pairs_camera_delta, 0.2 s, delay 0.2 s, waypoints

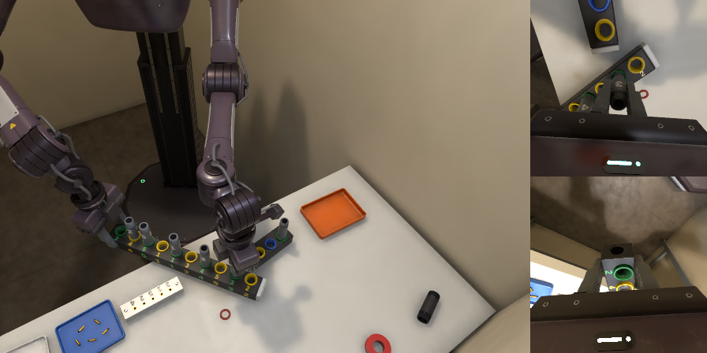R -352 137 883, 16 69 70, 34 -71 62, 45. L -62 192 797, -7 64 77, 45 70 -55, 20. Camera 820, 7 -64 -77

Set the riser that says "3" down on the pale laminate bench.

R: position x=-1 y=+0 z=-1 rotation rx=+0.1 ry=+0.1 rz=+0.2 grip=-10 | L: position x=+0 y=+0 z=+0 rotation rx=+2.1 ry=-19.1 rz=-23.0 grip=-20
